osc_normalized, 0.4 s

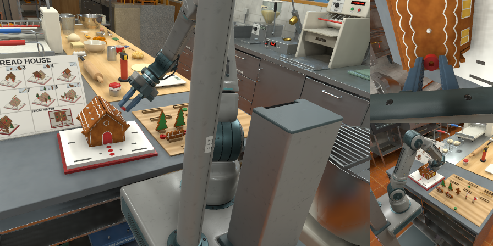R 491 90 161, 4 70 -71, -4 -71 -70, 22. Base. Camera -429 406 603, 75 -47 -46, -50 -86 8

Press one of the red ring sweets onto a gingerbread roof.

[0.000, 0.036, -0.038, 0.014, -0.003, -0.002, 0.70, 0.000, 0.000, 0.000]
